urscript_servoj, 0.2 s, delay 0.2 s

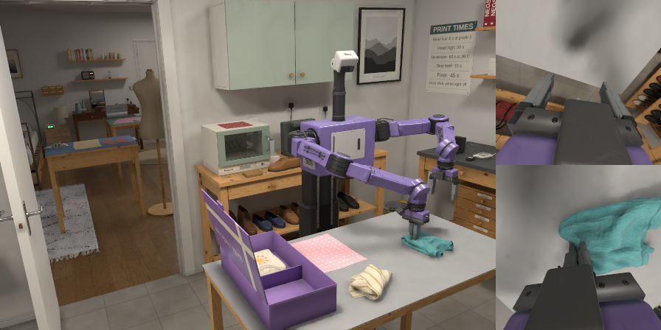R joints 84 1 71 68 -65 -83 -9, 502 59 24, 0 0 -100, 98 18 0, 7. L joints 104 68 70 117 -59 -98 -1, 445 278 153, 0 0 -100, -98 -20 0, 90. Torso joints 812. Base. Camera 1583 -1155 786, -88 38 -27, 41 91 -5
servoj([1.4625, 0.0109, 1.2350, 1.1831, -1.1338, -1.4424, -0.1527]) # right
rq_move(236) # right
servoj([1.8132, 1.1893, 1.2228, 2.0434, -1.0262, -1.7028, -0.0171]) # left
rq_move(12) # left
set_torso([0.812])
set_base([0.000, 0.000, 0.0000])

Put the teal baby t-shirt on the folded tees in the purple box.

servoj([1.5009, 0.0090, 1.2674, 1.1701, -1.0833, -1.5030, -0.1513]) # right
rq_move(242) # right
servoj([1.8135, 1.1903, 1.2227, 2.0452, -1.0267, -1.7026, -0.0163]) # left
set_base([0.000, 0.000, -0.0002])
